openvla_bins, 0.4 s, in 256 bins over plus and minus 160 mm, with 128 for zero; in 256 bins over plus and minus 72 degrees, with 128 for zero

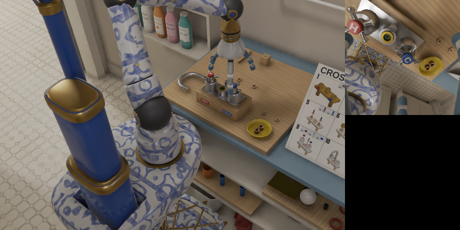R 199 -137 1352, 11 70 70, 79 37 -49, 142, tips 0 -82 146, 71 41 147, -71 41 146. Base. Camera 1799, -10 -71 -70

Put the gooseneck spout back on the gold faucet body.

105 110 146 123 96 97 255 128 128 128 128 128 128 128 128 128 128 128 128
